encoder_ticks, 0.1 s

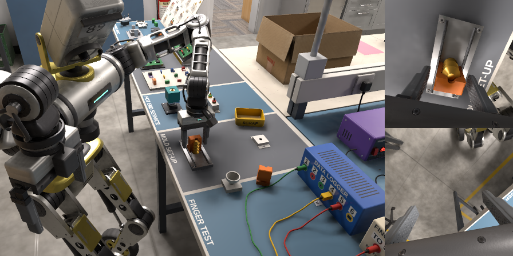R joints 23 134 -1 111 137 -97 14, 268 -380 288, 0 0 -100, 0 100 0, 110. L joints 114 43 -116 124 -81 73 23, 352 148 45, 0 -1 -100, -79 -61 0, 63. Torso joints 376. Base. Camera 588 -675 723, -23 78 -59, 95 32 4
2305,3570,2035,3310,3610,946,2210,110,3341,2539,729,3460,1131,2873,2314,63,376,0,0,2048

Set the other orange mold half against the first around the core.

2306,3570,2034,3310,3610,946,2210,110,3353,2542,740,3460,1149,2887,2309,63,377,0,0,2048
